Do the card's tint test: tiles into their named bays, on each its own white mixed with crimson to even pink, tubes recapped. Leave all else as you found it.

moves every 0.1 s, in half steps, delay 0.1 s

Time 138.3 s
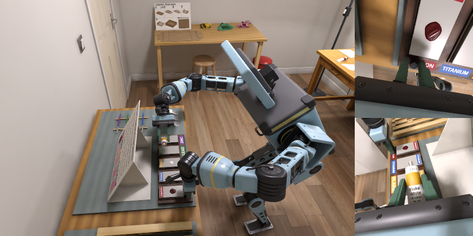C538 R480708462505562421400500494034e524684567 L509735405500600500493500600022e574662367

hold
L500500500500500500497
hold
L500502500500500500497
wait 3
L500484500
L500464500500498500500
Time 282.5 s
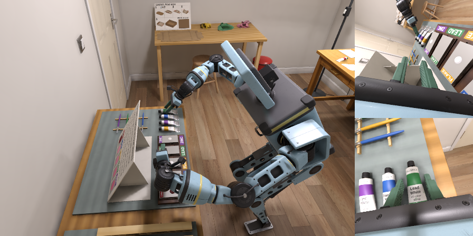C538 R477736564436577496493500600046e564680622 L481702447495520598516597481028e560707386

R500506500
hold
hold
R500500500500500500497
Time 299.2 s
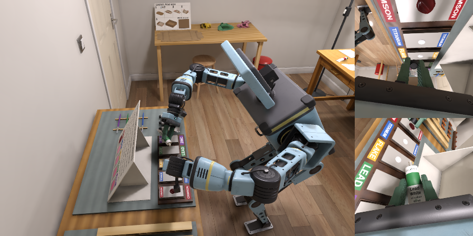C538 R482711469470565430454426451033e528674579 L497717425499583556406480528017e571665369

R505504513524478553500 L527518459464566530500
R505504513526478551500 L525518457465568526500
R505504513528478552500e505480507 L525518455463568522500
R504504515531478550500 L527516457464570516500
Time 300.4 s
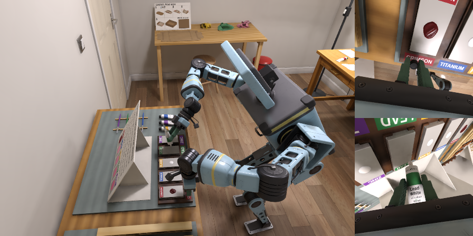C538 R484717475440559445536459417033e529669580 L509732405500600500493500600017e574662367

hold
L500500500
L500502500
L500508500
L500514500
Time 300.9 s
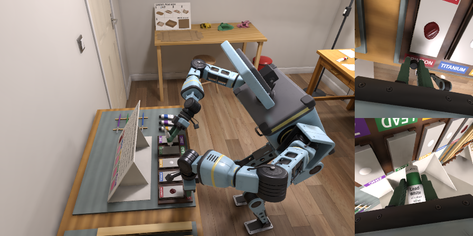C538 R485717475440559445536458417033e529669580 L509732405500600500493500600017e574662367

L500516500
L500514500
hold
L500502500500500500509
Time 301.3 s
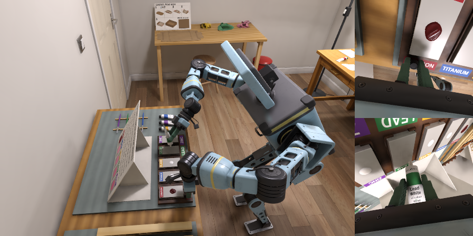C538 R484717475440559445536458417033e529669580 L509735405500600500493500600017e574663367

hold
hold
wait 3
L500484502
L499466506502498500520
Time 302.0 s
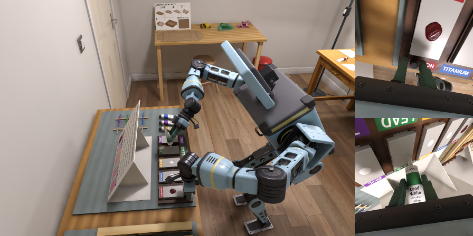C538 R485717475440559445536458417033e529669580 L509735405500600500493500600026e574663367

L494454519506482503500
L488456537514464504500
L481468558522446502500
R498502500 L476482572528434503500e488496513
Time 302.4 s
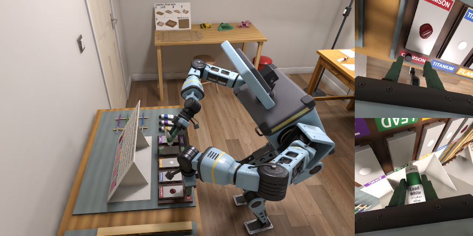C538 R485717475440559445536458417033e529669580 L507727409498600505480494598046e574660367

R498502502 L475488580530430499500e486498515
R498502502 L475486580533430496500e486498515
R498502502 L475486580535428494500
R498504502 L475488578535430490500
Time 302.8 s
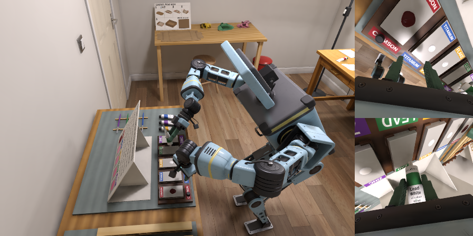C538 R484717476440559445536458417033e529669580 L502723426491596525435475572046e571660370

R498502502 L475486580536432486500
R498502504 L475484580538434482500
R498502504 L475484580541434478500
R498504502 L475484578543436477500
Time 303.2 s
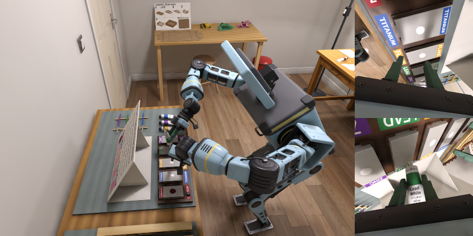C538 R484718476441559445536458417033e529669581 L497720443482588544407471522046e568660374

R498502502 L475484576543440473500e481504522
L477486576542446471500e483500524
R500500502 L478496566533458478500
L482508552522472486500
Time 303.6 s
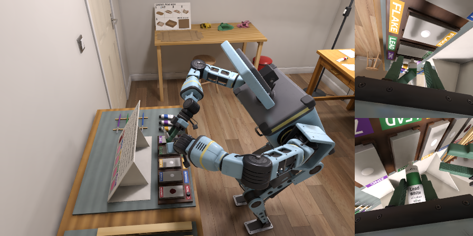C538 R483718476441559445536458417033e529670581 L491717460475575561404492472046e564661379

L486518535511486493500
L492518521504496498500
L497510510
L500502502
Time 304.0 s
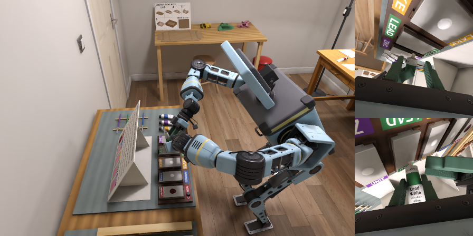C538 R483718476440559445536458417033e529670581 L488720469472571565409502459046e560663383

L500500500
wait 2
R500504500 L500506504
R500508500 L501514508
R500512500 L498522514
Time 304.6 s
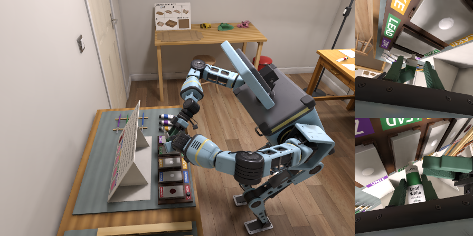C538 R483719476440559445536458417033e529670581 L488720470472570565409501459046e560664384

R502510500 L496524518
R502506502 L494524517
L494520517
R500500500 L494516513
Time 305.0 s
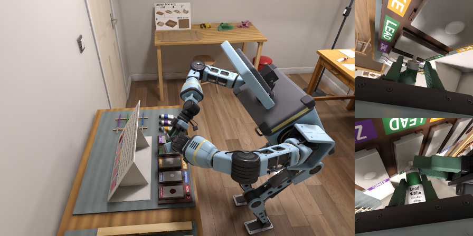C538 R483721477441559445536458417033e529672581 L487725473472570565409501459046e558666387

L495512509
hold
hold
L500500500500500500497
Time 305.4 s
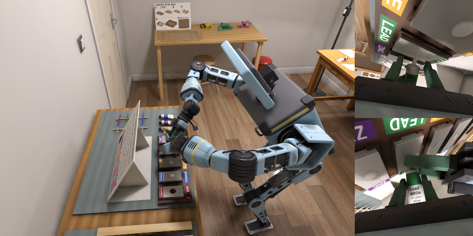C538 R483721477441559445536458417033e529672581 L486728475472570565409501459046e556667389

hold
L500500500500500500497
hold
L500500500500500500497
